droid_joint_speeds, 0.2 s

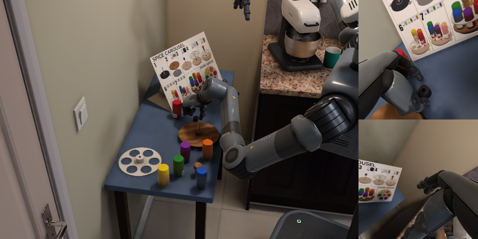R joints 114 75 -75 92 -99 112 -98, 532 -221 423, 0 0 -100, 64 -76 0, 96, tips 17 -13 122, 29 106 123, 6 107 125, -18 107 121. L joints 42 24 -52 94 20 -74 67, 623 -18 32, -1 -17 -99, -100 1 1, 21, tips 16 -20 123, 26 -72 125, 6 -44 75, -13 -40 66. Torso joints 492. Camera -61 1255 1059, 41 -69 -59, -86 -51 -1

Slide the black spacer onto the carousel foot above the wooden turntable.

[0.00, 0.00, 0.00, 0.00, 0.00, 0.00, 0.00, 0.00, 0.000, 0.000, 0.000, 0.000, 0.000, 0.000, 0.000, 0.000, 0.000, 0.000, 0.000, 0.000, -0.04, 0.01, -0.09, -0.09, -0.04, 0.14, 0.05, 0.78, 0.000, 0.000, 0.000, 0.000, 0.000, 0.000, 0.000, 0.000, 0.000, 0.000, 0.000, 0.000, 0.001]
